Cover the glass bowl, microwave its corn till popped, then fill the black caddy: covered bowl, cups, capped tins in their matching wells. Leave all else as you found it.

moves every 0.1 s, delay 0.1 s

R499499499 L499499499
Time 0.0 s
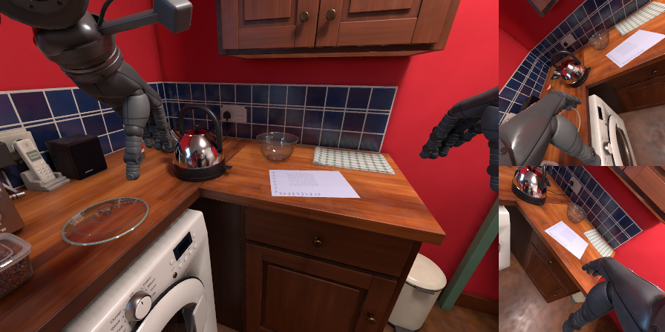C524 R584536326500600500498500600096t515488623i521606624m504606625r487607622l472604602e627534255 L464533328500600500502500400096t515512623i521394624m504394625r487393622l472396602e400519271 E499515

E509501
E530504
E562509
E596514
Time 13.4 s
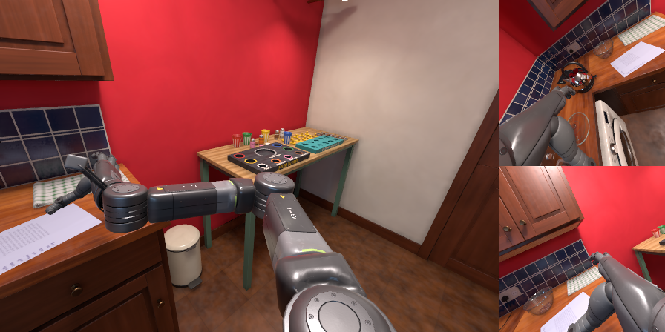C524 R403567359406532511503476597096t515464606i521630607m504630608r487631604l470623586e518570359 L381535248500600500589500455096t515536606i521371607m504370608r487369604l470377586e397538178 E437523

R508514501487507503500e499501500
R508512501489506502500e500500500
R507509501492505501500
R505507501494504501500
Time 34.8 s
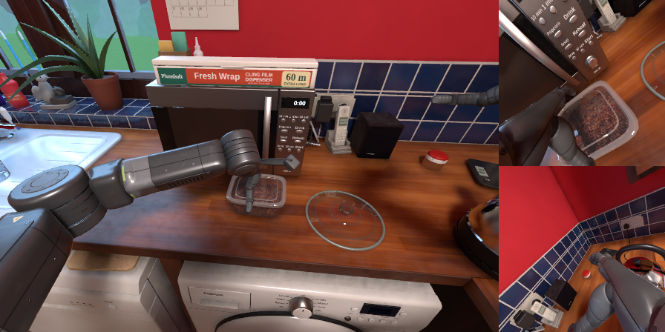C537 R602536344492542590600500509096t515464606i521630607m504630608r487631604l470623586e635553257 L505608361499600499485499401096t515534608i521372609m504372610r487371606l470377585e426566309 E500534

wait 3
L497499500
hold
L498499499
hold
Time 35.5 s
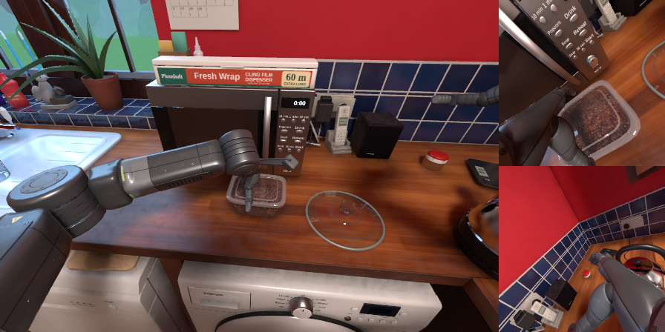C537 R602536344492542590600500509096t515464606i521630607m504630608r487631604l470623586e635553257 L504608361499600499485499401096t515534608i521372609m504372610r487371606l470377585e426566309 E500534

hold
Lt500498503i500502502m500503503r500503502l501502502
Lt500492507i500507506m500508507r500509507l502506507
Lt500488509i500511509m500512509r500512509l502509509
Lt500489507i500512509m500513509r500511509l501509509
Li500505504m500513508r500509506l500510509
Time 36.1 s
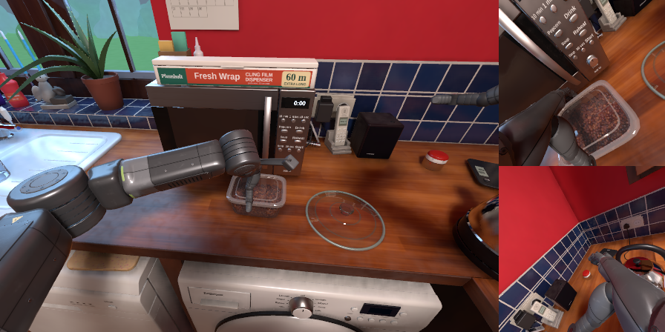C537 R602536344492542590600500509096t515464606i521630607m504630608r487631604l470623586e635553257 L504608361499600500485500401096t515526615i521379615m504381618r487380613l472384593e426566309 E500534

Lt500500501i500502500m500500499r500501500l500504503
Lt499500499i500503500r500503501
Lt499495501i500504501m501498496
Lt499494502m500502500r501501500
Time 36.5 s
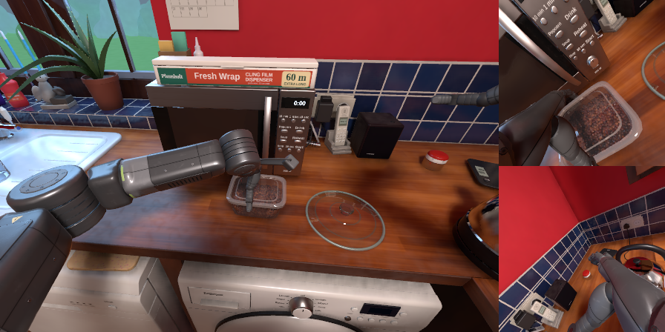C537 R602536344492542590600500509096t515464606i521630607m504630608r487631604l470623586e635553257 L504608361499600500485500401096t515525616i521382616m504383619r487383615l472390598e426566309 E500534

Lt500493503i500509505m500506503r500502501l500501501
Lt500493503i500509505m500506504r500503501l500503503
Lt501492503i500510505m500506503r500503501l500504503
Lt500491503i500511505l500504503
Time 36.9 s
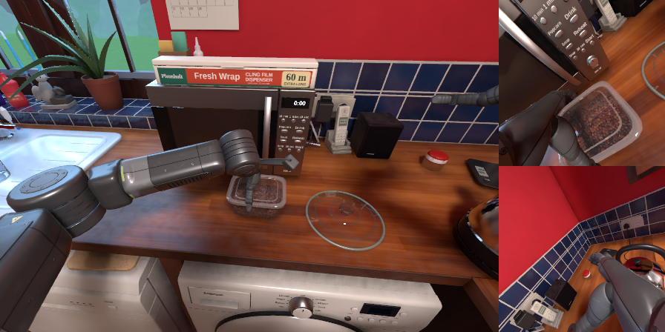C537 R602536344492542590600500509096t515464606i521630607m504630608r487631604l470623586e635554257 L504608361499600500485500401096t515522617i521383617m504385620r487384616l472391599e426566309 E500534

Lr500502501
L497500499
L489500498
L479500496
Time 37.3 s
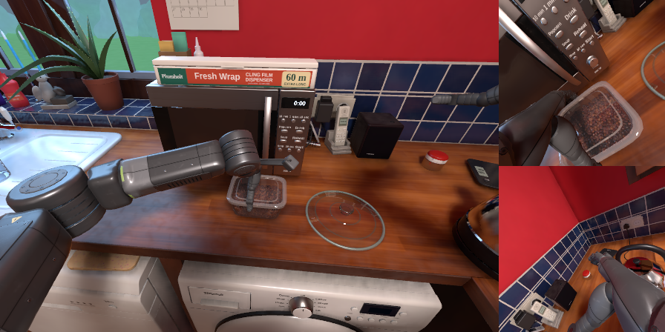C537 R602536344492542590600500509096t515464606i521630607m504630608r487631604l470623586e635554257 L504608361499600500485500401096t517521618i521383618m504386621r487384616l472394601e424566309 E500534

L469501494499499500500t496492503r500503501
L464501492
L462500491
L462501492e469498486
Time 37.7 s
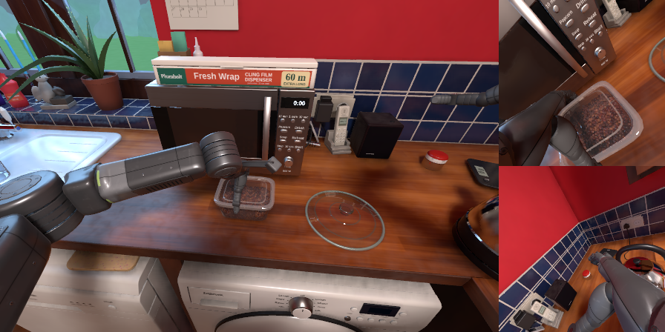C537 R602536344492542590600500509096t515464606i521630607m504630608r487631604l470623586e634553257 L492608358500600500486500401096t516522618i521383618m504386621r487384616l472394601e412567305 E500534

L463501493
R500499499 L462501494
L462501495
L462501497
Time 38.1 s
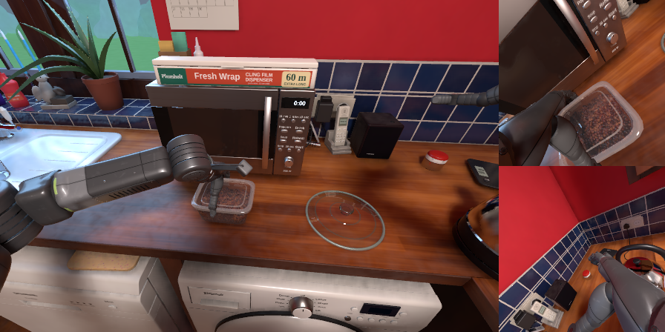C537 R602536344492542590600500509096t515464606i521630607m504630608r487631604l470623586e635554257 L476608356500600500486500401096t515522618i521383618m504386621r488385616l472394601e400567298 E500534

L461501498
L462501498
L461501499e476496479
L461501500i499510504m501503501
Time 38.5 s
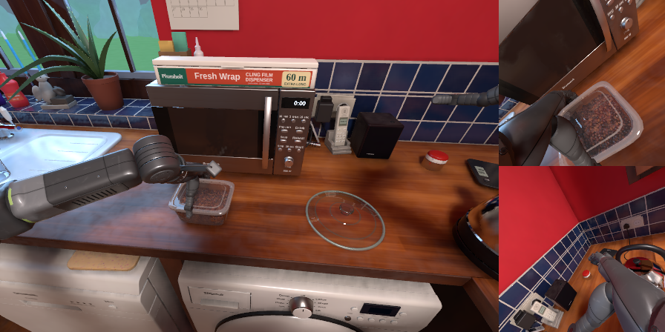C537 R603536344492542590600500509096t515464606i521630607m504630608r487631604l470623586e635554257 L461608355500600500486500401096t515522618i521383618m504386621r488385616l472394601e390566290 E500534

L461501500
L462501500
L461500500
L462500500
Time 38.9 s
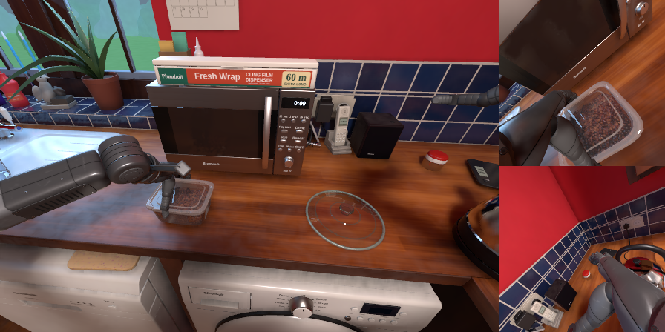C537 R603536344492542590600500509096t515464606i521630607m504630608r487631604l470623586e635554257 L448608356500600500486500401096t515522618i521383618m505386621r488384616l472394601e381566281 E500534

L462501500
L462500500m499503501r500504502
L461500500
L461500501
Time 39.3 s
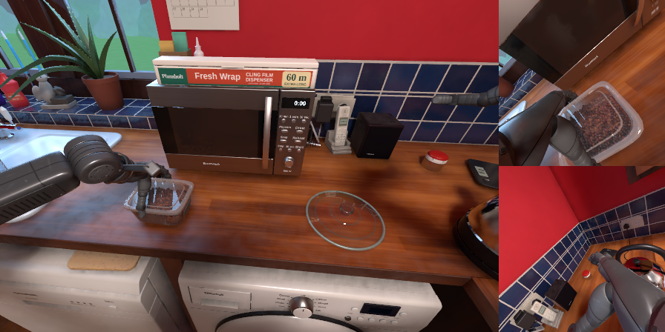C537 R603536344492542590600500509096t515464606i521630607m504630608r487631604l470623586e635554257 L433608356500600500486500401096t515522618i521383618m504386621r488385616l472394601e375565272 E500534

L463500500e489495481
L463500500i500510504r500505502e491494483
L464500500
L463500501
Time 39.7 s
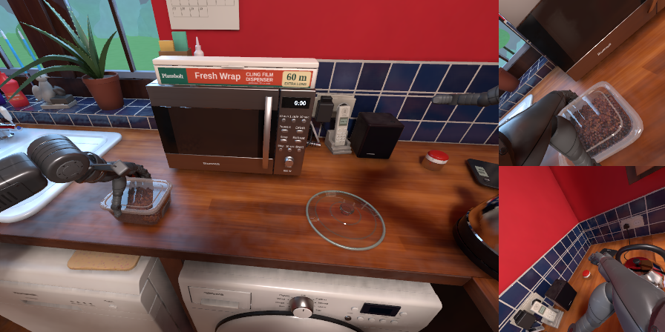C537 R603536344492542590600500509096t515464606i521630607m504630608r487631604l470623586e635554257 L416608356500600500486500401096t515522618i521383618m504386621r488385617l472394601e372564265 E500534

L464500500
L464500500
L464500500
L463500501
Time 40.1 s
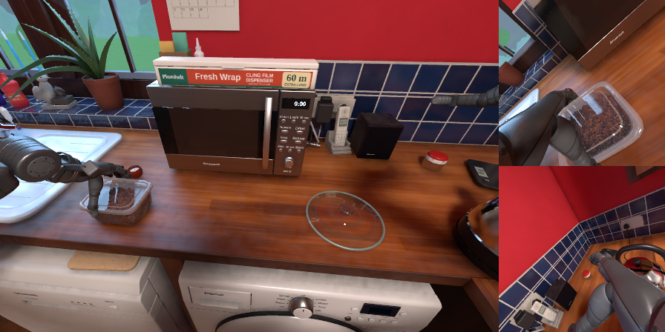C537 R603536344492542590600500509096t515464606i521630607m504630608r487631604l470623586e635554257 L403608356500600500486500401096t515522618i521383618m504386621r488385617l472394601e369564259 E500534

L464500501
L464500500
L465500500
L466500500
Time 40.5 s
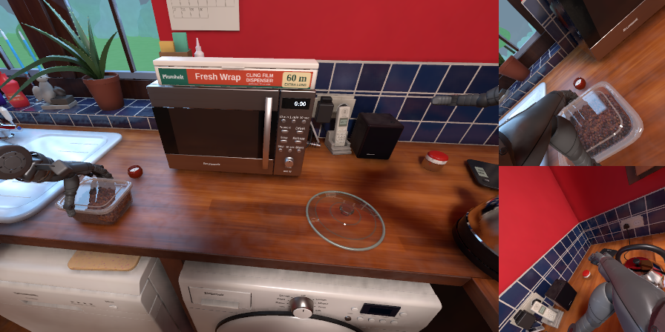C537 R603536344492542590600500509096t515464606i521630607m504630608r487631604l470623586e635554257 L388608356500600500486500401096t515522618i521383618m504386621r488385617l472394601e368564256 E500534

L472500500
L480500500
L490500500
Lt499490503i499509504m500502500r500506502
